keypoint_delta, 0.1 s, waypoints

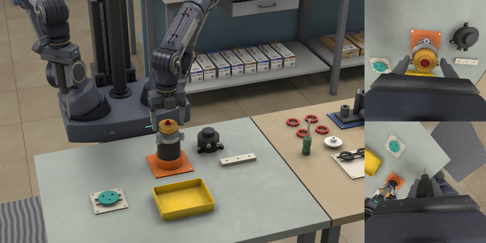R -373 820 1592, 0 100 0, -91 0 42, 29. L -65 991 1613, 0 100 0, 96 0 30, 80. Base. Camera 1146, -1 52 85, 100 2 0

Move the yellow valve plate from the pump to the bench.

R501500500490499505508499496 L500500501477500491521500506 B499500500
